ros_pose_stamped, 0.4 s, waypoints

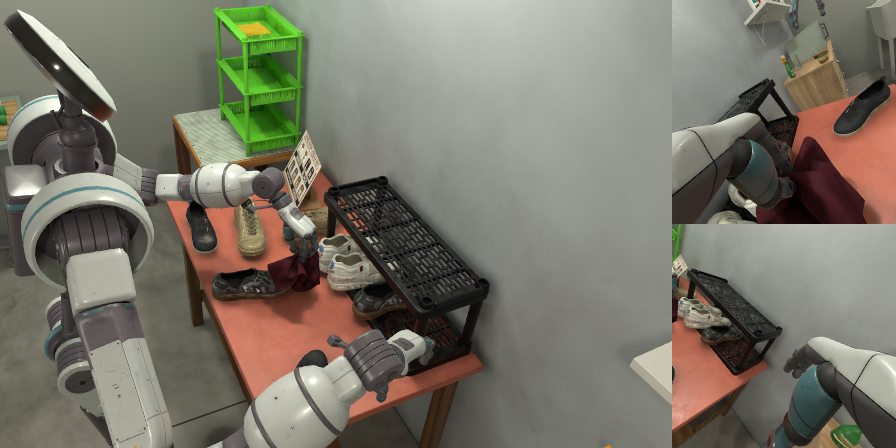R 536 -573 389, 17 7 -98, 93 33 18, 108, tips 21 -6 153, 30 122 155, 6 122 154. L 606 60 205, 9 -13 -99, -50 85 -15, 3, tips 22 -37 153, 32 -62 155, 7 -59 154. Base. Camera -20 -1189 1399, 40 69 -61, 88 -46 7
right_pose: {position: {x: 0.5363, y: -0.5732, z: 0.3893}, orientation: {x: 0.572, y: 0.815, z: 0.077, w: 0.049}}
right_gripper: {position: 0.1077}
right_thumb: {thumb_x: 0.0214, thumb_y: -0.0062, thumb_z: 0.1531}
right_index: {index_x: 0.0298, index_y: 0.1222, index_z: 0.1546}
right_middle: {middle_x: 0.0060, middle_y: 0.1218, middle_z: 0.1545}
left_pose: {position: {x: 0.6059, y: 0.0605, z: 0.2047}, orientation: {x: -0.263, y: 0.962, z: -0.072, w: 0.026}}
left_gripper: {position: 0.0026}
left_thumb: {thumb_x: 0.0216, thumb_y: -0.0375, thumb_z: 0.1534}
left_index: {index_x: 0.0320, index_y: -0.0618, index_z: 0.1548}
left_middle: {middle_x: 0.0068, middle_y: -0.0592, middle_z: 0.1537}
base: {forward: 0.0000, left: 0.0000, turn_left: 0.000}

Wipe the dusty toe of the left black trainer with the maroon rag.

right_pose: {position: {x: 0.5356, y: -0.5727, z: 0.3885}, orientation: {x: 0.572, y: 0.815, z: 0.077, w: 0.049}}
right_gripper: {position: 0.1084}
right_thumb: {thumb_x: 0.0216, thumb_y: -0.0067, thumb_z: 0.1531}
right_index: {index_x: 0.0299, index_y: 0.1217, index_z: 0.1548}
right_middle: {middle_x: 0.0060, middle_y: 0.1220, middle_z: 0.1544}
left_pose: {position: {x: 0.5979, y: 0.1098, z: 0.2247}, orientation: {x: -0.101, y: 0.989, z: -0.109, w: 0.012}}
left_gripper: {position: 0.0000}
left_thumb: {thumb_x: 0.0237, thumb_y: -0.0620, thumb_z: 0.1453}
left_index: {index_x: 0.0287, index_y: -0.0448, index_z: 0.1472}
left_middle: {middle_x: 0.0070, middle_y: -0.0530, middle_z: 0.1503}
base: {forward: 0.0004, left: 0.0010, turn_left: -0.001}
